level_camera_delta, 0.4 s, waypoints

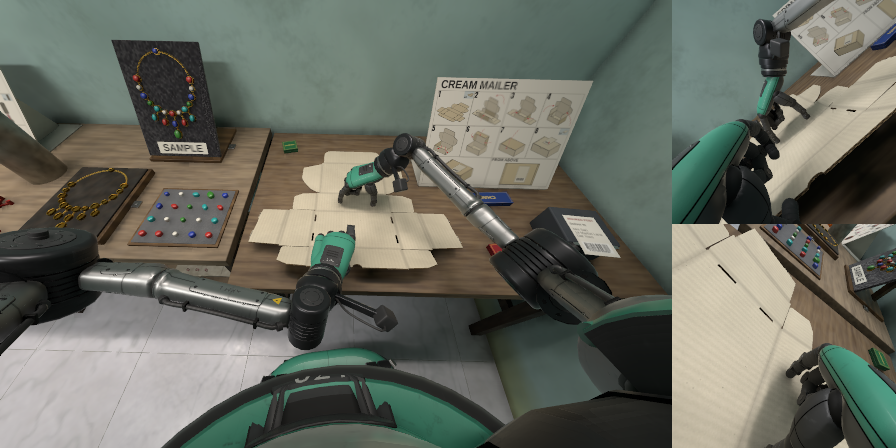R 67 509 444, -1 100 1, -99 -1 12, 58, tips 12 -3 124, 13 95 126, 6 44 69, -10 41 61, -21 40 56. L 26 450 232, 10 93 36, -22 38 -90, 29, tips 16 -17 107, 16 -78 108, 6 -44 74, -10 -40 66, -21 -39 60. Base. Head -7 49. Camera 525, 1 81 58, 100 -1 0

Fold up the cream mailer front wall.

R501514498498500500485t503504501i502499500m500500502r500500500l500500501 L501442540503500500498t499497499i500500500m500500500r501500500l501500500 E500500
